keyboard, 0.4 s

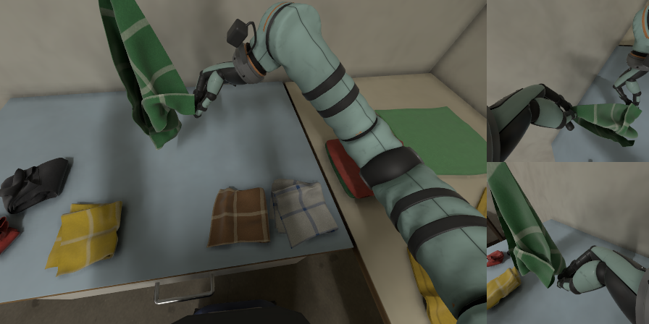R -84 260 303, -52 66 -55, -57 21 79, 0, tips 13 34 105, 18 42 105, 3 41 105. L -152 63 282, -17 99 -1, 6 0 -100, 0, tips 17 -43 102, 17 -49 106, 4 -29 100. Base. Head -5 38. Camera 566, 2 82 58, 100 -3 0

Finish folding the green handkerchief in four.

R> d11 r7 w5 thumb 0 -4 1 index 0 5 1 middle 0 4 -1
